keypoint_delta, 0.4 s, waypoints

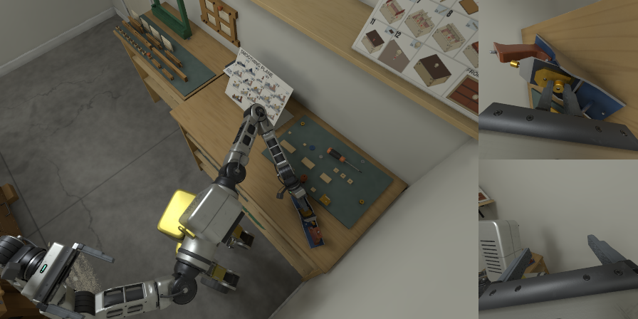R -367 638 30, 92 24 -31, -30 -7 -95, 110. L 217 1265 398, 42 71 -57, -30 70 64, 20. Base. Camera 1321, -6 88 46, 100 7 0

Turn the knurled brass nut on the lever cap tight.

R500500500 L510489491451524511510520524 B500500500
